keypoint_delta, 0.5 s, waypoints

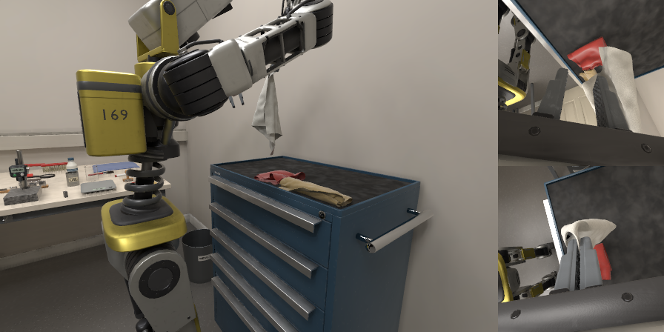R 94 -176 895, -27 86 42, 85 0 53, 2. L -49 -63 1067, 30 87 -40, 95 -32 2, 31. Base. Camera 614, 0 20 98, 100 0 0

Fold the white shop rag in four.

R494499503516501512528500508 L498533492528474490533475465 B500500500
